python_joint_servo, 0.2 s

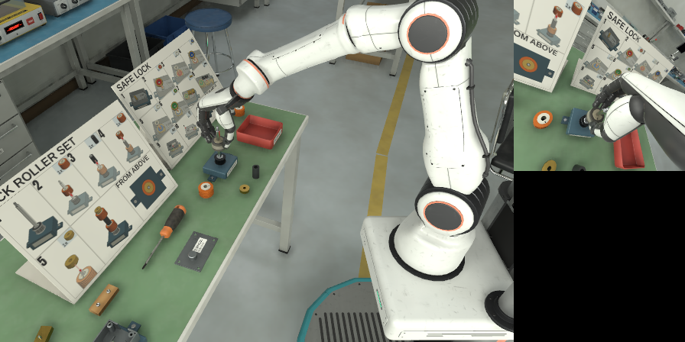R joints 36 16 109 -14 21 6, 573 -360 936, 0 0 -100, 76 -65 0, 34, tips 21 38 176, 34 93 178, 9 94 177, -14 58 85, -30 57 77. Torso joints 482. Camera 463 539 1654, 0 -73 -69, -100 0 0
arm.servo_j([0.630, 0.275, 1.910, -0.244, 0.368, 0.113])
arm.gripper.move(0.034)
arm.move_thumb(0.021, 0.038, 0.176)
arm.move_index(0.034, 0.093, 0.178)
arm.move_middle(0.009, 0.094, 0.177)
arm.move_ring(-0.014, 0.058, 0.085)
arm.move_little(-0.030, 0.057, 0.077)
torso.move(0.482)

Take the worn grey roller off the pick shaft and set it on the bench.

arm.servo_j([0.630, 0.224, 1.860, -0.239, 0.487, 0.044])
arm.gripper.move(0.019)
arm.move_thumb(0.023, 0.054, 0.173)
arm.move_index(0.033, 0.084, 0.176)
arm.move_middle(0.009, 0.088, 0.175)
arm.move_ring(-0.014, 0.058, 0.082)
arm.move_little(-0.029, 0.058, 0.075)
